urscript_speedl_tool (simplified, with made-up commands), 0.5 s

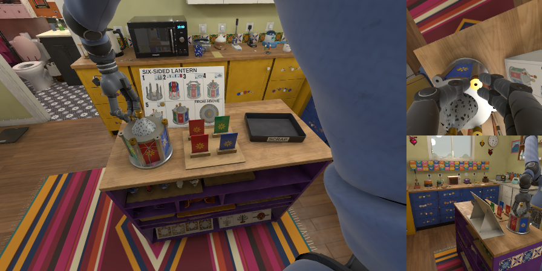R -304 384 533, 8 99 -6, 25 4 97, 13, tips 0 -19 177, 15 17 178, -15 17 178. Camera 554, 0 68 73, 100 0 0

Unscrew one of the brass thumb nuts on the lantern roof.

speedl(in_tool([0.002, 0.001, -0.025, -0.01, 0.01, 1.74]), a=5)
rq_move(209)
set_thumb([0.000, -0.015, 0.001])
set_index([0.000, 0.015, 0.001])
set_middle([0.000, 0.015, 0.001])
